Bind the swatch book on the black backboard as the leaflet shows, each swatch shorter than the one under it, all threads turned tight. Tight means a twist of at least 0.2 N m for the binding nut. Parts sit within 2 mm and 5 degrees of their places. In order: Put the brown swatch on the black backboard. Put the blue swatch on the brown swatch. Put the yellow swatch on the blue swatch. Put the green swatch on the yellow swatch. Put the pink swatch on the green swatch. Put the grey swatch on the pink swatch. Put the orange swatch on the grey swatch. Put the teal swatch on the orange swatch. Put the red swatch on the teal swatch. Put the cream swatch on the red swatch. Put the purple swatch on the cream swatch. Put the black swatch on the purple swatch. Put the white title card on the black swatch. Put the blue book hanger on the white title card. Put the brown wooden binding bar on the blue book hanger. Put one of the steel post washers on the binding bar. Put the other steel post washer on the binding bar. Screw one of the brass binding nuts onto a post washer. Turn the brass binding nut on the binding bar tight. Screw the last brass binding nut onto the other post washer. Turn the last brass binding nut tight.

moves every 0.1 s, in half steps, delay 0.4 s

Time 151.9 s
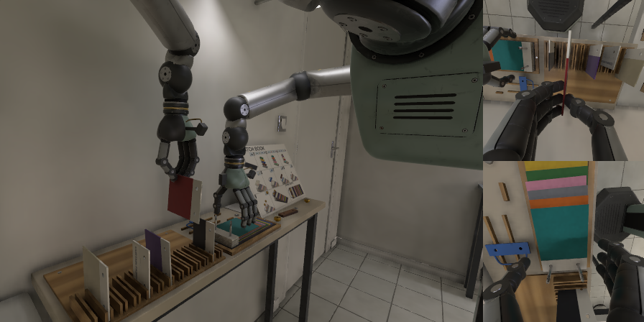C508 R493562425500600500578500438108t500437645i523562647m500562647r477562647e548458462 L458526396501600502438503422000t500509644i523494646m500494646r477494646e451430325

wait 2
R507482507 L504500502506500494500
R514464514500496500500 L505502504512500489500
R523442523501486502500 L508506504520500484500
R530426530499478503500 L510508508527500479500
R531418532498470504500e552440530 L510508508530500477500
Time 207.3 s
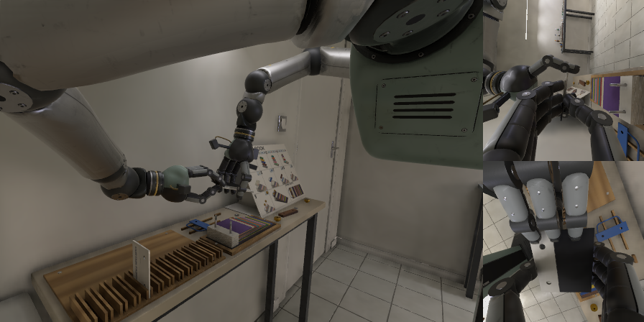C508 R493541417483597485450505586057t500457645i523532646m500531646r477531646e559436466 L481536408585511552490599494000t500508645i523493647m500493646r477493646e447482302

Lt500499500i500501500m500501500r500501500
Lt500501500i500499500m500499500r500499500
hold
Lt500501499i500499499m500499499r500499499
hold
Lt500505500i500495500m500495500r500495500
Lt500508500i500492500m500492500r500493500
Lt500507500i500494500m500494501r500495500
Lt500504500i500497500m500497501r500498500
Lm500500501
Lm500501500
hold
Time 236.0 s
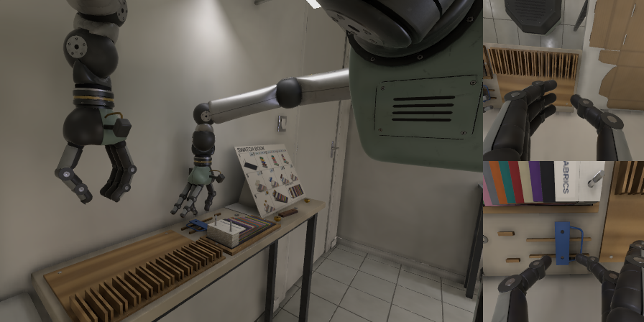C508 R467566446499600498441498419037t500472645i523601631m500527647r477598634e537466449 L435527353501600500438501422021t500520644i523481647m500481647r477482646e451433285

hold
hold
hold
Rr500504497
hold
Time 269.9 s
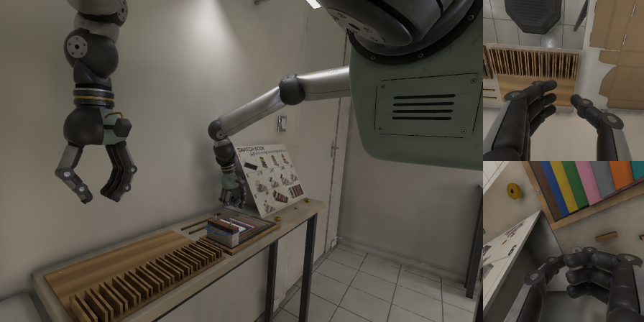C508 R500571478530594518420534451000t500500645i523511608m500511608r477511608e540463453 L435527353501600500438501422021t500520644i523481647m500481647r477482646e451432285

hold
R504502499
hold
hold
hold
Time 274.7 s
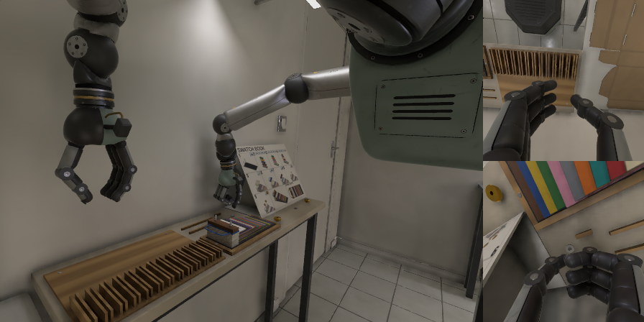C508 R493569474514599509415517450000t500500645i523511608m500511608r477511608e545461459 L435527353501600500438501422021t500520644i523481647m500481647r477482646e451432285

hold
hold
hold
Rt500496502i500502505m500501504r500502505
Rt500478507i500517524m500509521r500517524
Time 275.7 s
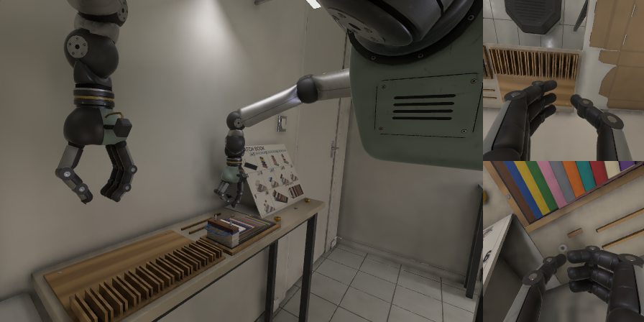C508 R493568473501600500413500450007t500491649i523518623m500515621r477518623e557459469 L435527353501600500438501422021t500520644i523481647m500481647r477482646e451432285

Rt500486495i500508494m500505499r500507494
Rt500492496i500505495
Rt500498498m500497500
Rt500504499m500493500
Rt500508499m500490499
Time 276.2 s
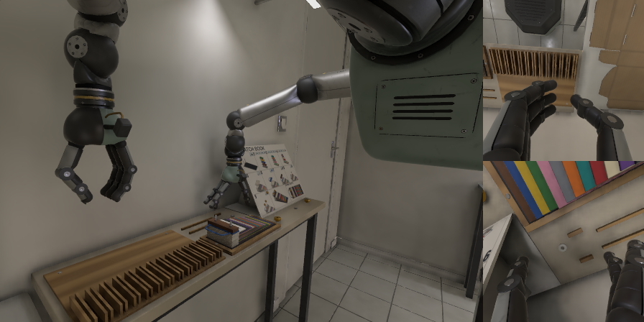C508 R492568473501600500413500450125t500431648i523598633m500573647r477600632e557459469 L435527353501600500438501422021t500520644i523481647m500481647r477482646e451432285

Rt500510499m500490499
Rt500510499m500490499
Rt500508500m500490500
Rt500507500m500489500
Rt500506500m500489500
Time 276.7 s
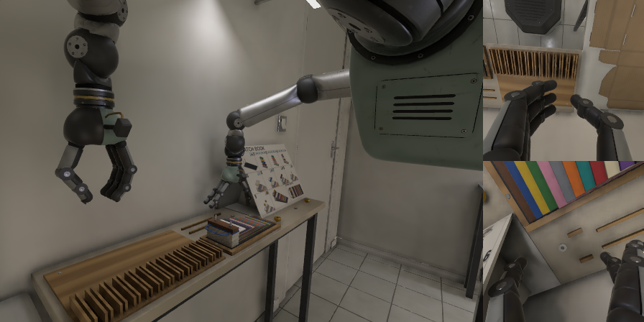C508 R492568474501600500413500450115t500432645i523598633m500565647r477600631e557459469 L435527353501600500438501422021t500520644i523481647m500481647r477482646e451432285

Rt500506500m500488499
Rt500507500m500488494
Rt500508500m500488490
Rt500509500m500489486
Rt500509497m500490489
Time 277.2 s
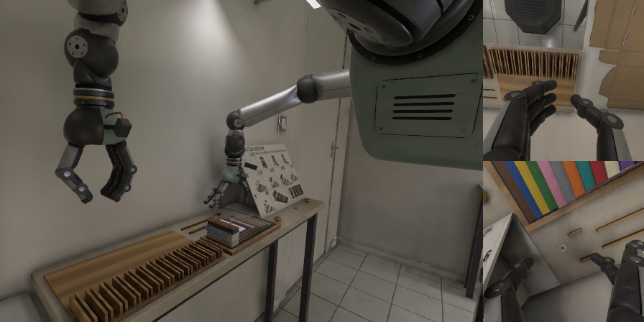C508 R492568474501600500413500450089t500443645i523598633m500549646r477601631e557459469 L435527353501600500438501422021t500520644i523481647m500481647r477482646e451432285

Rt500509494m500490494
Rt500509491m500491498
Rt500509488m500497499
Rt500510488m500497499
Rt500510492m500498500
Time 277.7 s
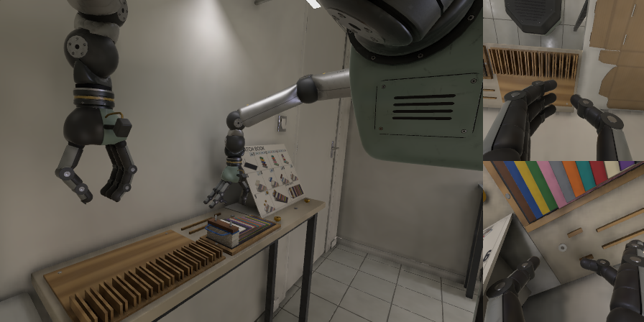C508 R492568474501600500413500450059t500454644i523598633m500531632r477601631e557459469 L435527353501600500438501422021t500520644i523481647m500481647r477482646e451432285

Rt500508496
Rt500507499
Rt500495503m500497499r500501499
Rt500503501i500504496m500500499r500503497
Rm500501500
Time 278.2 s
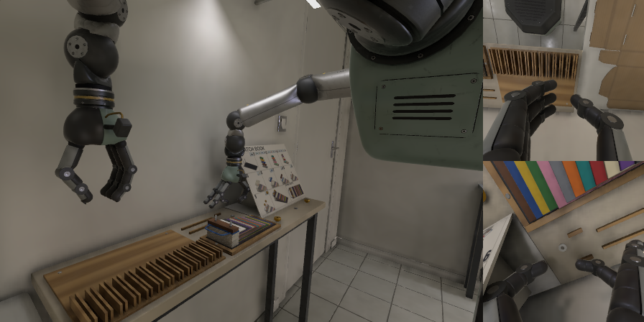C508 R492568474501600500413500450037t500469629i523598633m500524631r477601631e557459469 L435527353501600500438501422021t500520644i523481647m500481647r477482646e451432285

Rr500503497
R503502501t500504499i500505496m500496501r500502498
R503510501t500505499m500495500
R503520498m500495500
R503528498t500504500m500497500
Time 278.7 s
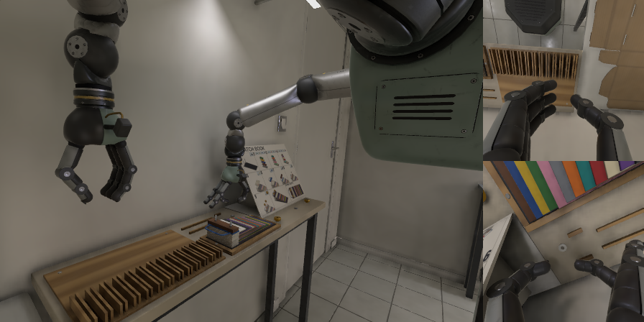C508 R492568473501600500413500450033t500473630i523598633m500523630r477601631e557459469 L435527353501600500438501422021t500520644i523481647m500481647r477482646e451432285

R503528501501498502500t500503500m500498500
R503522501t500503500
R502514499t500500499m500496499r500502498
Rt500500499m500499500r500503497
Rt500500499m500498499
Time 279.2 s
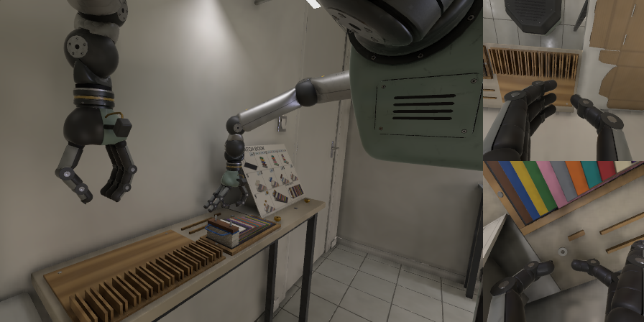C508 R493573474501600500413500450023t500478629i523601630m500518631r477600632e556462468 L435527353501600500438501422021t500520644i523481647m500481647r477482646e451432285

Rt500501500m500501500
Rr500503498
hold
Rt500501500r500503497
R502498499
hold
R502498499
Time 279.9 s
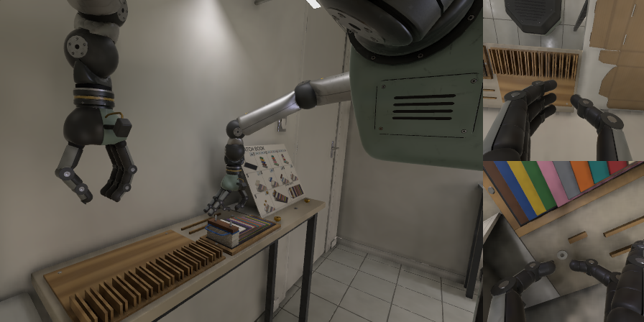C508 R492576474500600500414500449019t500480629i523602630m500516630r477600632e556465468 L435527353501600500438501422021t500520644i523481647m500481647r477482646e451432285

hold
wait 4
R503500501500502500500
R503504501e493500493
R504506499500504500500
R504506499500506500500
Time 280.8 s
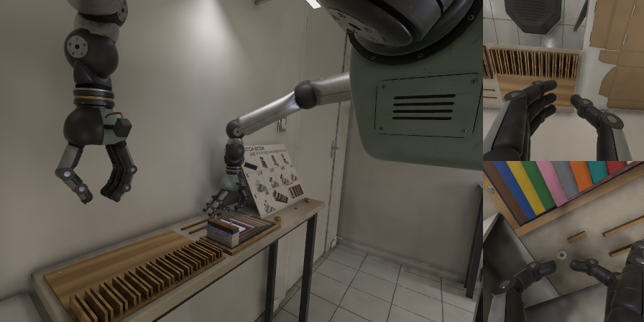C508 R492576473500600500414500449019t500481629i523602630m500517630r477603629e556465468 L435527353501600500438501422021t500520644i523481647m500481647r477482646e451432285

R504508499
R506510501501504502500
R506510501501504502500
R504510499
R502508499
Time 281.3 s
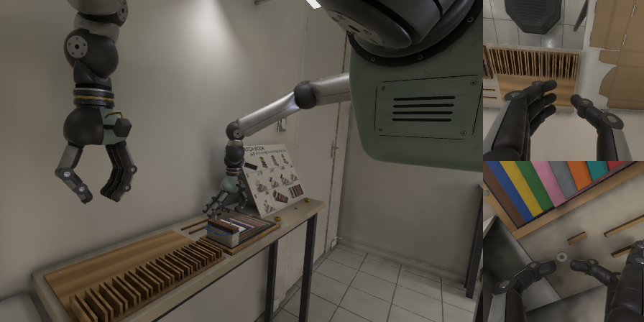C508 R492578473500600500412500453019t500481629i523602630m500517630r477603629e555465467 L435527353501600500438501422021t500520644i523481647m500481647r477482646e451433284

R502508499
R504508499
R504510499
R503510501
R503498501
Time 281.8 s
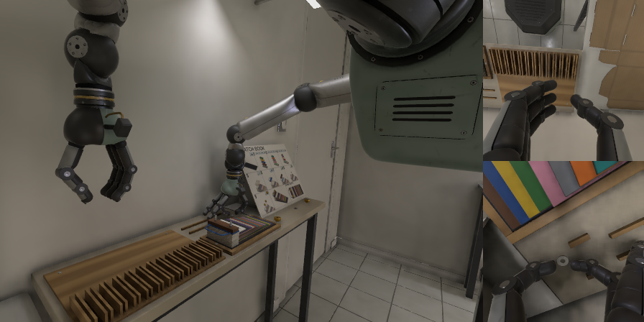C508 R493581474500600500411500454019t500481629i523602630m500517630r477603629e555467467 L435527353501600500438501422021t500520644i523481647m500481647r477482646e451433284

Rt500500501m500501501
hold
hold
hold
hold
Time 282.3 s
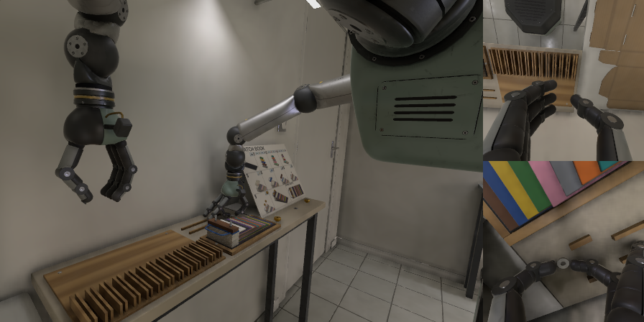C508 R493582474500600500411500454019t500481628i523602630m500517630r477603629e555468467 L435527353501600500438501422021t500520644i523481647m500481647r477482646e451433285

hold
R503500498t500502500m500498500
Rt500505500m500495500
hold
R503500501t500504500m500495500
Rt500499500m500499500
Rt500501499i500500499m500496498r500498502
Rt500502498i500498502m500495497r500495504
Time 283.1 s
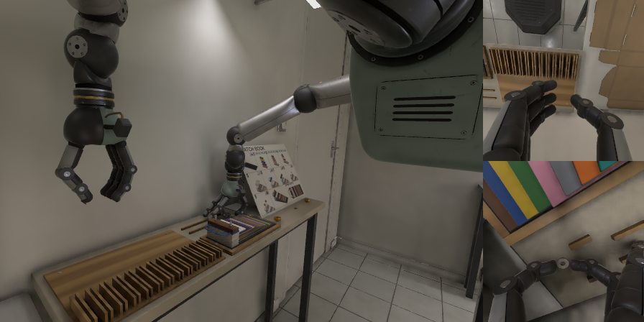C508 R493582473500600500411500454016t500482629i523602630m500516630r477603629e555468467 L435527353501600500438501422021t500520644i523481647m500481647r477482646e451433285

Ri500497503m500494497r500494505
Ri500497502m500495498r500494505
Rt500503499i500497503r500494505
Rr500494505
Ri500495504
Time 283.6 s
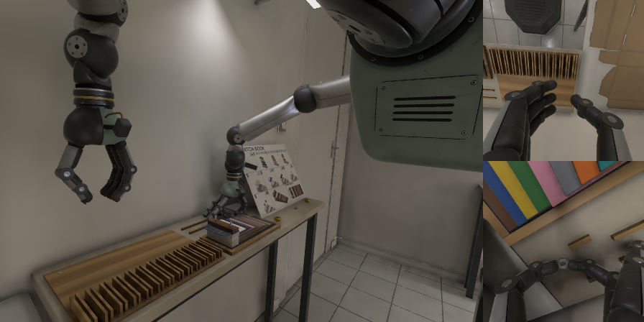C508 R493582474500600500411500454012t500484629i523600632m500513630r477600631e555468467 L435527353501600500438501422021t500520644i523481647m500481647r477482646e451433285

R504492499
R504480499t500504498m500493497
R500456493t500505498i500495503r500496503
R495432482t500506497i500495503m500492496r500496502
R490412471i500494504m500491496r500496503
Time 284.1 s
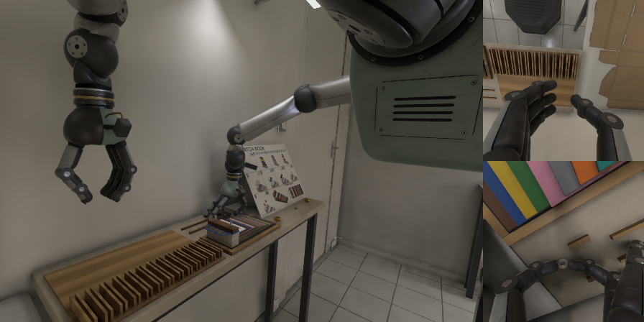C508 R492582473499600500411499454012t500484629i523598634m500513630r477597634e555468467 L435527353501600500438501422021t500520644i523481647m500481647r477482646e451433285

R488406460t500507496i500493504m500490495r500495503
R484418448499502498500i500493504r500493504e484452487
R480438434i500493504m500489494r500496502
R477466416i500493503r500496502
R475488401i500494503r500495502
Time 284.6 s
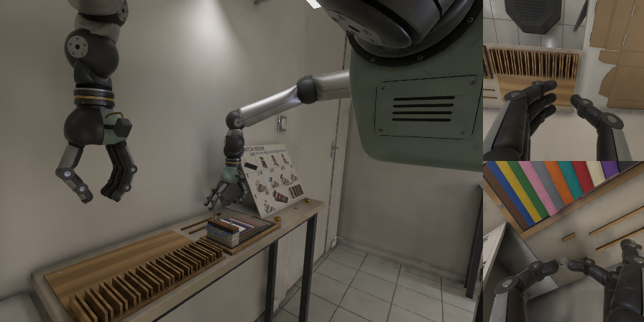C508 R491565469499600500411499454011t500484629i523590639m500513631r477591639e557460469 L435527353501600500438501422021t500520644i523481647m500481647r477482646e451433284

R477498390
R480500391i500498501r500495502
R487500395r500496502e458502459
R496502404499498498500
R502502431
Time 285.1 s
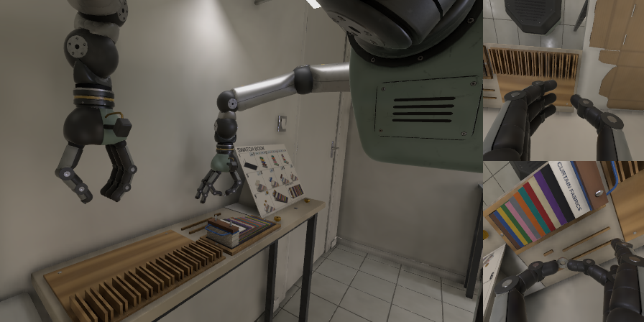C508 R484555447500600500411500455011t500484629i523579644m500513631r477582643e551453464 L435527353501600500438501422021t500520644i523481647m500481647r477482646e451433285

R506502459
R506502484
R503500498
hold
hold
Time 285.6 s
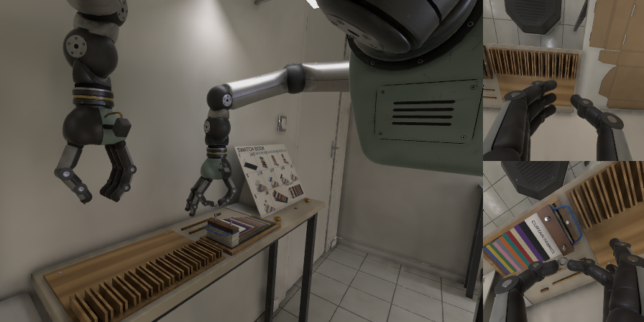C508 R481555423501600500411501454011t500484629i523578645m500513631r477578645e541454454 L435527353501600500438501422021t500520644i523481647m500481647r477482646e451433284

hold
hold
hold
R503508501 Le496492508
R503518501501500502500
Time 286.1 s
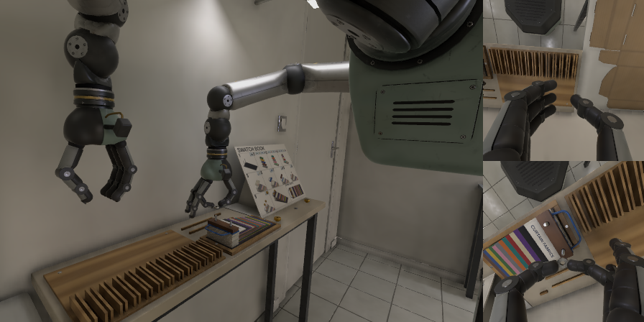C508 R481556422501600500411501454011t500484629i523578645m500513631r477578645e540454454 L435527353501600500438501422021t500520644i523481647m500481647r477482646e451433285

R503520501
R504520499
R502510499499500503500
hold
hold
hold
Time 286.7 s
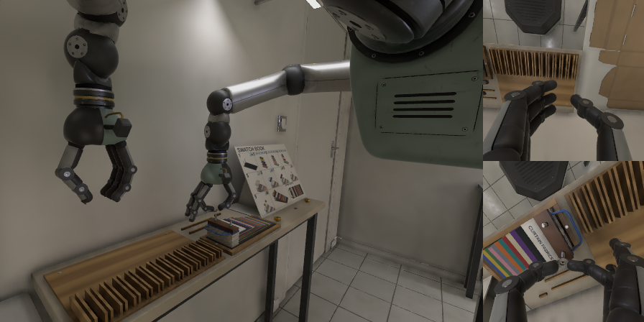C508 R481559422500600500411501454011t500484629i523578645m500513631r477578645e540456453 L435527353501600500438501422021t500520644i523481647m500481647r477482646e451432285

hold
R503500501
R503504501502500499500
R504506499
R504506499
R503506501
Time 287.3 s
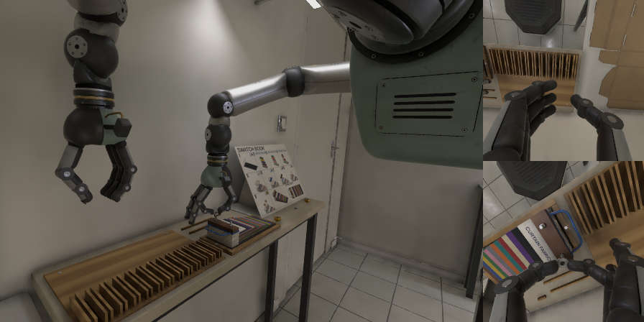C508 R481560422499600500411499454011t500484629i523578645m500513631r477578645e540457454 L435527353501600500438501422021t500520644i523481647m500481647r477482646e451432285

R503506501
hold
hold
hold
R503504501
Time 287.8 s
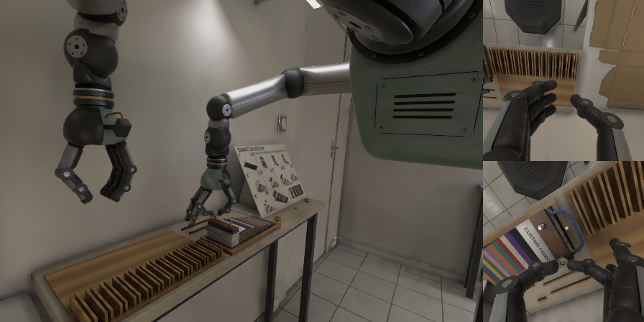C508 R481562422500600501411500454011t500484629i523578645m500513631r477578645e539458453 L435527353501600500438501422021t500520644i523481647m500481647r477482646e451432285

R503510501
R503512501
R503510501t500506497m500492496
Rt500502499m500497499
Rt500499500m500501500
hold
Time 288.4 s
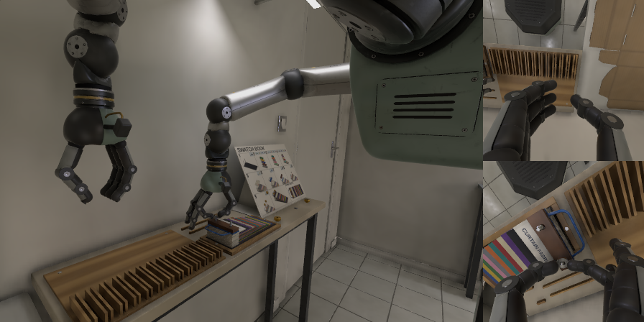C508 R481564422500600501411500454011t500484629i523578645m500513631r477578645e539459453 L435527353501600500438501422021t500520644i523481647m500481647r477482646e451432285

Rt500498500
Rt500497500i500507497m500504500r500507497
Rt500497500i500515491m500504500r500515492
Ri500516490m500504500r500519488
Ri500515490r500516489
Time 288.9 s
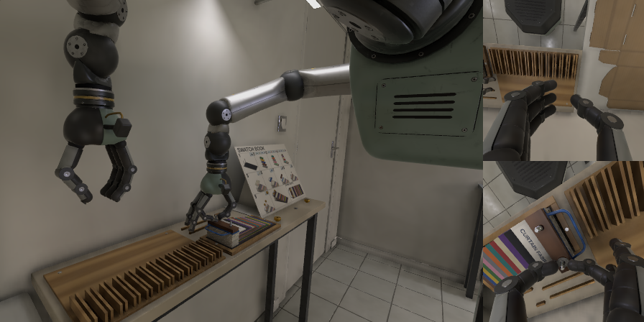C508 R481565422500600501411500454012t500483629i523578645m500513631r477578645e539460452 L435527353501600500438501422021t500520644i523481647m500481647r477482646e451432285

Ri500512492r500512491
Ri500508494
Ri500505496r500504497
hold
Rr500501499
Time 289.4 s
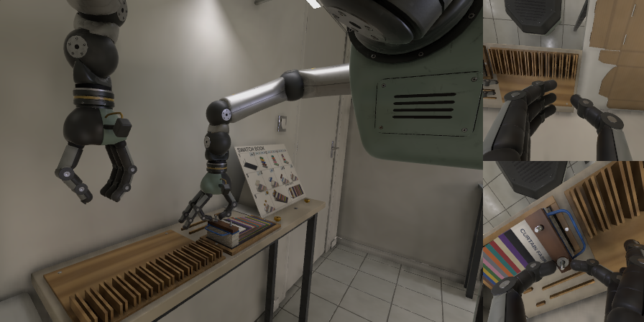C508 R481565422500600501411500454019t500481629i523596634m500518631r477597634e539460452 L435527353501600500438501422021t500520644i523481647m500481647r477482646e451432285

hold
R504496499
R504484499r500502498
R503470501
R502462499
R502464499
R503478501
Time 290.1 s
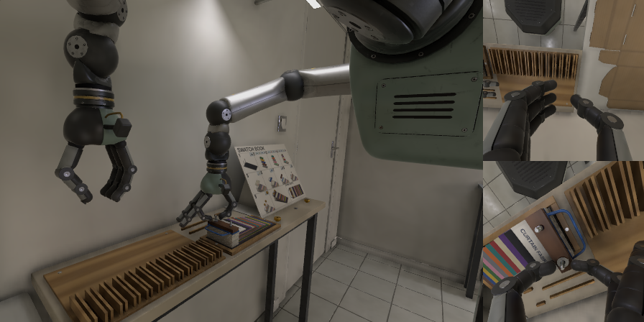C508 R481565422500600501411500454020t500480629i523603629m500518631r477601631e539460453 L435527353501600500438501422021t500520644i523481647m500481647r477482646e451432285

hold
hold
R503498501
R506496501t500501500m500499500
R516492513500498500500
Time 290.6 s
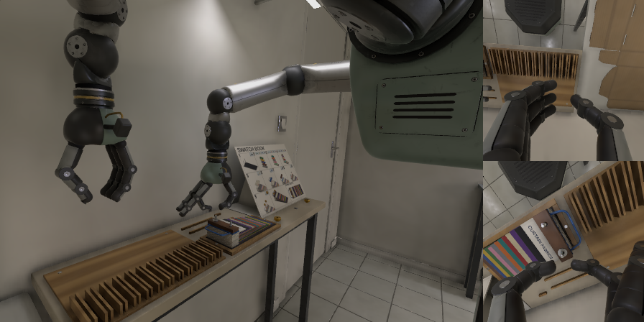C508 R481557422500600501411500454020t500480629i523603629m500518631r477601631e540455454 L435527353501600500438501422021t500520644i523481647m500481647r477482646e451432285

R532486529500494500500
R551478550498490501500e542474541
R563474566498488501500e560470554
R573482576500486500500e573476559
R579492577499484498500
R577494578499484498500
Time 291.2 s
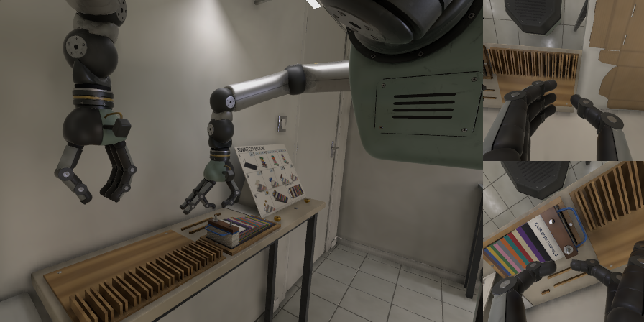C508 R484556425500600501412501452019t500481629i523603629m500517631r477601631e543454457 L435527353501600500438501422021t500520644i523481647m500481647r477482646e451432285

R579498582500484500500
R578498580500486500500e582492539
R578500580502486499500e579488531
R581500581502484499500e584492528
R580498579500484500500e585496522
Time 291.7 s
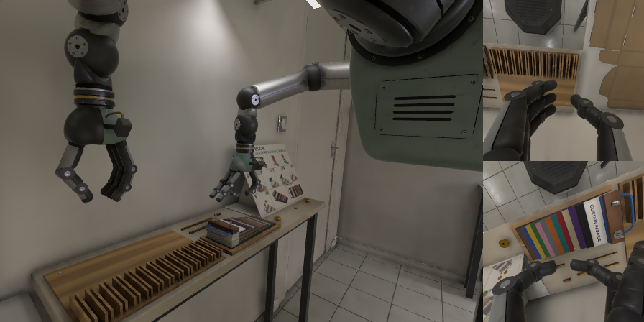C508 R503552444500600500419500441018t500481629i523603629m500517631r477601631e564448472 L435527353501600500438501422021t500520644i523481647m500481647r477482646e451433285

R578498580500484500500e584496518
R577498578500484500500e581500513
R577500578502486499500e575502507
R578500580502486499500
R576500577500484500500e573518501
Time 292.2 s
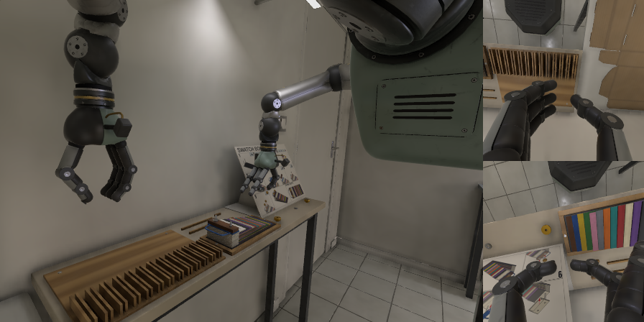C508 R525552466500600500429500429018t500481629i523603629m500517631r477601631e588446481 L435527353501600500438501422021t500520644i523481647m500481647r477482646e451433285

R570504571500486500500e565520500
R557518556502490499500
R538530539502492499500
R527542525502494499500e508530502
R522546522500496500500e504532502
